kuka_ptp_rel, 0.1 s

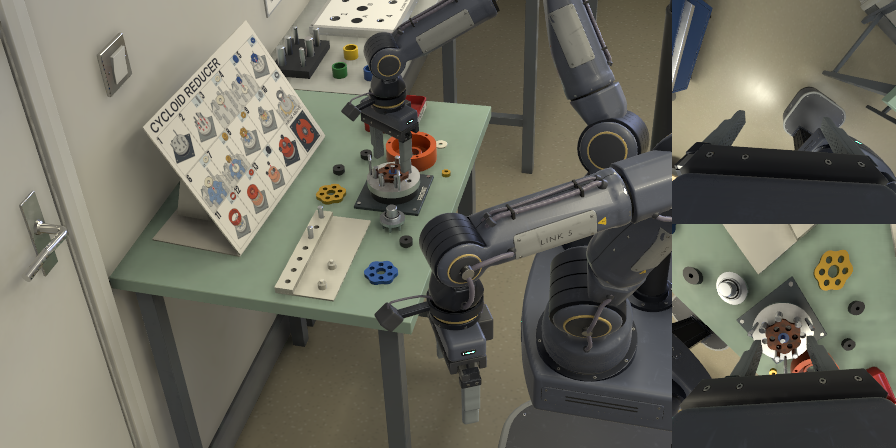R joints 7 28 21 95 -32 67 -33, 472 -193 82, 0 0 -100, 86 -51 0, 64. L joints 7 -21 -27 104 -26 84 -4, 202 461 200, 0 0 -100, 47 -88 0, 110. Torso joints 404. Base. Camera -10 1367 1186, 29 -74 -61, -95 -30 -9

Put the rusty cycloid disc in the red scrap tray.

R: PTP_REL {A1 0.04, A2 0.27, A3 -0.13, A4 0.26, A5 -0.18, A6 -0.50, A7 0.15}
